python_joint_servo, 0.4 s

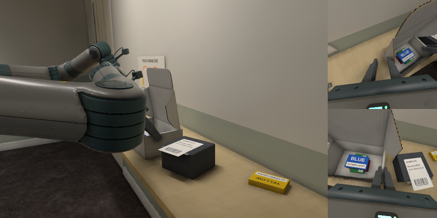R joints 81 30 -82 117 -132 90 79, 667 -85 74, 59 4 -80, 7 -100 0, 8. L joints 78 43 -64 109 68 -80 -138, 700 170 148, 50 -28 -82, -36 -93 9, 35. Torso joints 590. Base. Camera 370 -808 336, 40 89 -21, 91 -42 -4
right.servo_j([1.407, 0.529, -1.426, 2.034, -2.301, 1.573, 1.375])
right.gripper.move(0.008)
left.servo_j([1.366, 0.755, -1.120, 1.909, 1.189, -1.397, -2.404])
left.gripper.move(0.035)
torso.move(0.590)
base.move(0.000, 0.000, 0.000)

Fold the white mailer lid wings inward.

right.servo_j([1.398, 0.526, -1.433, 2.027, -2.310, 1.570, 1.381])
right.gripper.move(0.000)
left.servo_j([1.395, 0.663, -1.144, 1.944, 1.128, -1.485, -2.207])
left.gripper.move(0.036)
